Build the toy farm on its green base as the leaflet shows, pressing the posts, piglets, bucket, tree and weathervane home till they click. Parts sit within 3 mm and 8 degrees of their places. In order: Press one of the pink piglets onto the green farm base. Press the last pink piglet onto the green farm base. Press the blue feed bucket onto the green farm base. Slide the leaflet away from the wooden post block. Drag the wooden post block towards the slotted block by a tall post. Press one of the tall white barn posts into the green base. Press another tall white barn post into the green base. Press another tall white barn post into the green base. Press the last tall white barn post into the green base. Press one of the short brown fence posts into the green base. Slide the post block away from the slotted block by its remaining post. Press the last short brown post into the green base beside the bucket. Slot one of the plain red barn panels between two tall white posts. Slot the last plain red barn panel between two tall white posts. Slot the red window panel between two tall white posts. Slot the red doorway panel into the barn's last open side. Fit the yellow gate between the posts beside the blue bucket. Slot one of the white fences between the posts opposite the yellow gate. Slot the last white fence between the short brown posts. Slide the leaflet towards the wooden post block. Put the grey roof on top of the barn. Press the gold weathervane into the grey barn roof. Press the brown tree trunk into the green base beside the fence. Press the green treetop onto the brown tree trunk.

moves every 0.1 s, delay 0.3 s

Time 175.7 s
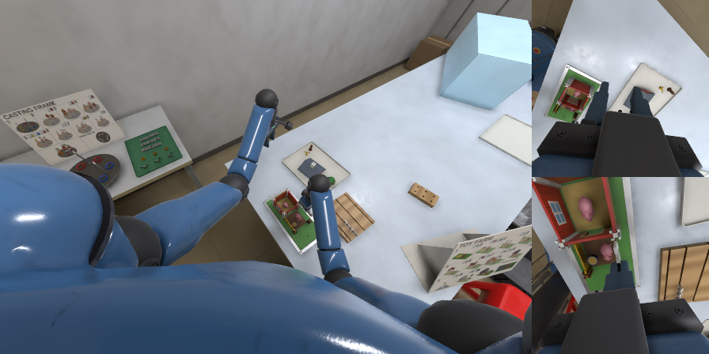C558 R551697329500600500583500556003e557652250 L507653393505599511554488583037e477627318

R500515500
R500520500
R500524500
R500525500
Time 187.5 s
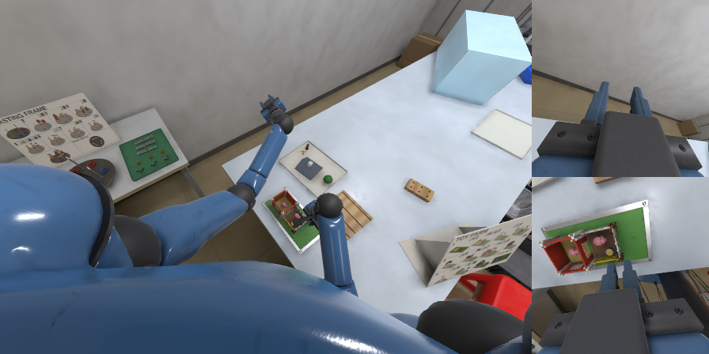C558 R549682309499599512554511416012e558654228 L504628435472521594579450535037e482631311

B499522452
B499524447
B500526442
B500528438
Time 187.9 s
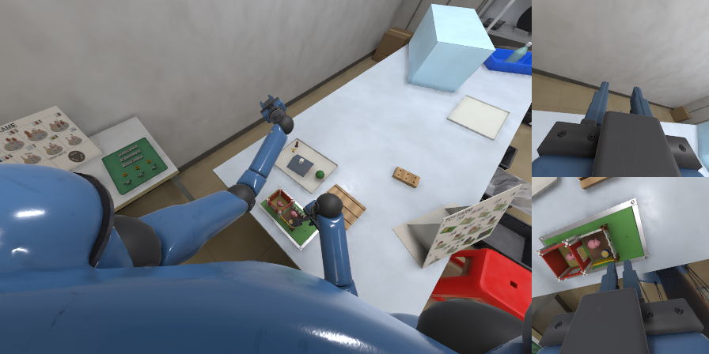C558 R549682309499599512554511416012e559654228 L505628435472521594579450535037e483631311

B499530434
B500531431
B500533427
B500534425
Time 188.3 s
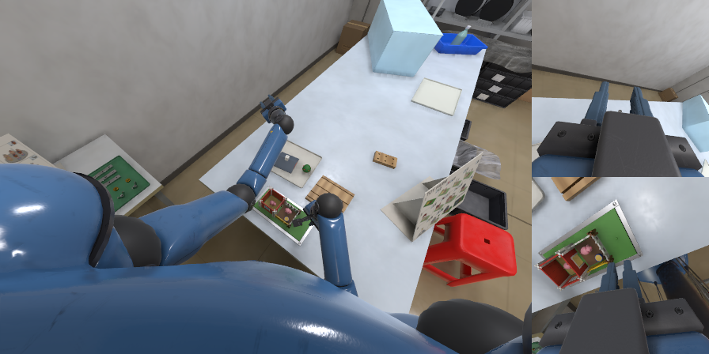C558 R549682309499599512554511416012e559654228 L504628435472521594579450535037e482631311

B500535423
B500536420
B500537419
B500537418
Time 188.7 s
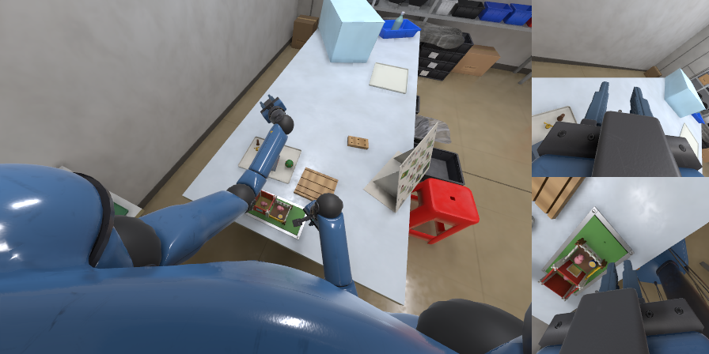C558 R549682309499599512554511416012e559654228 L504628435472521594579450535037e482631311

B500537417
B500538417
B501538418
B501537418
